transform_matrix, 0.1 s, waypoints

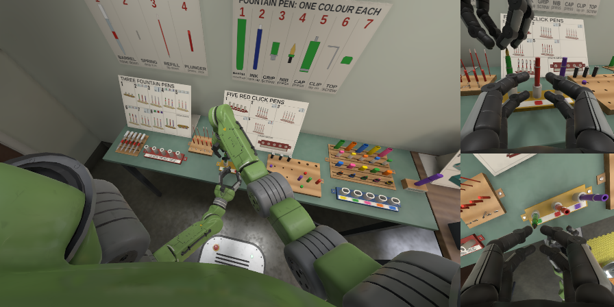R 505 137 135, 0 0 -100, -35 -94 0, 11, tips 18 -14 147, 18 13 147, -18 11 146, -18 -11 146. L 457 81 64, 99 -15 -2, -15 -99 0, 25, tips 18 20 147, 18 -21 146, -18 -20 146, -18 21 147. Base. Camera 100 17 838, 51 11 -86, 22 -98 0
right matrix: 0.936 -0.351 0.000 0.505 -0.351 -0.936 0.002 0.137 -0.001 -0.002 -1.000 0.135; gripper: 0.011; thumb: 0.018 -0.014 0.147; index: 0.018 0.013 0.147; middle: -0.018 0.011 0.146; ring: -0.018 -0.011 0.146
left matrix: 0.017 -0.148 0.989 0.457 -0.002 -0.989 -0.148 0.081 1.000 0.000 -0.017 0.064; gripper: 0.025; thumb: 0.018 0.020 0.147; index: 0.018 -0.021 0.146; middle: -0.018 -0.020 0.146; ring: -0.018 0.021 0.147
base: 0.000 0.000 0.000

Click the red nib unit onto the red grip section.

right matrix: 0.936 -0.352 -0.002 0.494 -0.352 -0.936 0.000 0.075 -0.002 0.001 -1.000 0.138; gripper: 0.014; thumb: 0.018 -0.016 0.147; index: 0.018 0.015 0.147; middle: -0.018 0.015 0.146; ring: -0.018 -0.015 0.147
left matrix: 0.027 -0.153 0.988 0.457 -0.004 -0.988 -0.153 0.080 1.000 0.000 -0.027 0.064; middle: -0.018 -0.020 0.147; ring: -0.018 0.020 0.147
